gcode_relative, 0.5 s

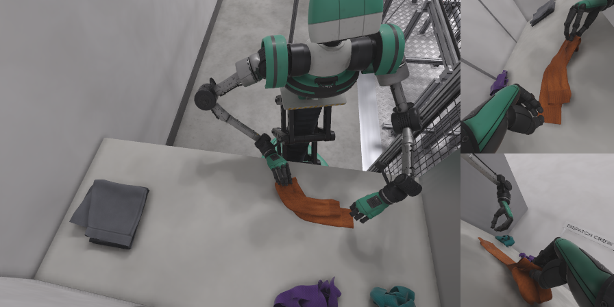R 382 -162 899, 78 29 -56, 53 18 83, 1, tips 16 35 124, 21 52 126, 1 51 126, -12 47 122, -27 49 110. L 533 80 919, -1 0 -100, -31 95 1, 3, tips 15 -38 124, 21 -56 125, 4 -56 125, -13 -57 122, -28 -59 109. Base. Camera 818 -356 1950, -49 -4 -87, 5 100 -8

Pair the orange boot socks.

T1 G91 G1 X-3.2 Y-5.9 Z-0.3 A1.6 B-4.6 C1.3 S0.0
T1 M100 (thumb) 0.4 1.0 -0.3
